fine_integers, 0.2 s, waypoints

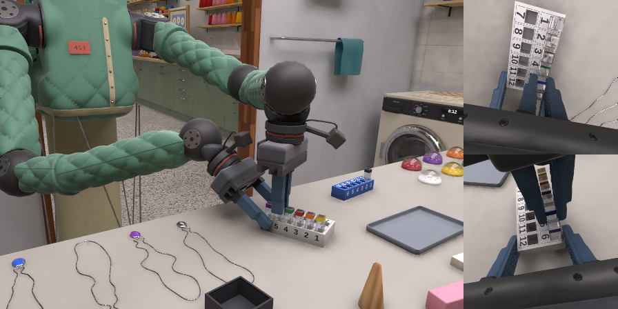R 1012 106 20, 74 35 -58, 43 -90 0, 61. L 1039 97 52, 0 -1 -100, 43 -90 1, 11. Camera 1498 -316 322, -80 53 -28, 55 84 3
101180,10638,1985,-25565,-5799,-13234,6118,103900,9716,5246,30574,6956,28,1134

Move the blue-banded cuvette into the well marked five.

101176,10637,1995,-25589,-5788,-13222,5150,103885,9630,4381,30580,6959,38,34
